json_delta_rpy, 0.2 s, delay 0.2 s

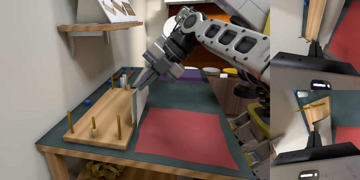R 430 93 165, 68 0 -73, -73 0 -68, 2. L 430 292 162, 68 1 -74, -74 0 -68, 2. Base. Camera 335 738 342, 23 -89 -39, -97 -23 -3

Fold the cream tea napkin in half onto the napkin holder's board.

{"right": {"position": {"x": 20.3, "y": 0.6, "z": -0.4}, "rotation": {"roll": 0.0, "pitch": -2.0, "yaw": 0.0}, "grip": 0.00}, "left": {"position": {"x": 20.7, "y": 1.2, "z": -0.2}, "rotation": {"roll": 0.0, "pitch": -1.8, "yaw": 0.0}, "grip": 0.00}}
